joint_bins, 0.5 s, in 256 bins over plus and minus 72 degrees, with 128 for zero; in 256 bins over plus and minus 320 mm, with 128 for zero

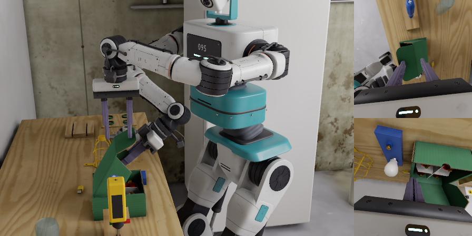R joints 81 -8 -112 93 -140 102 130, 483 19 101, 71 -29 -64, 38 92 1, 2. L joints 92 22 -80 82 90 -101 -53, 509 95 241, 0 0 -100, 92 -40 0, 54. Torso joints 324. Base. Camera 1025 1291 744, -49 -81 -33, -86 52 -1

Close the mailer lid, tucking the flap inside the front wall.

128 128 128 128 128 128 128 0 120 127 125 127 121 136 127 84 128 128 128 128
